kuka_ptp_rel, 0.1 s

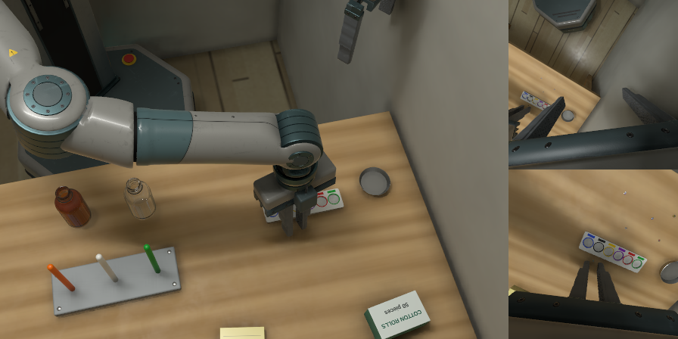R joints 80 18 -94 59 -102 76 -111, 783 -155 28, 12 -6 -99, 42 91 -1, 18. L joints 74 20 -53 79 67 -116 48, 706 156 210, 0 0 -100, 0 100 0, 128. Torso joints 716. Camera 948 -514 1013, -26 37 -89, 80 60 1

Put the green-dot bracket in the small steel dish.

R: PTP_REL {A1 -0.07, A2 0.20, A3 -0.04, A4 0.31, A5 -0.07, A6 -0.07, A7 0.14}
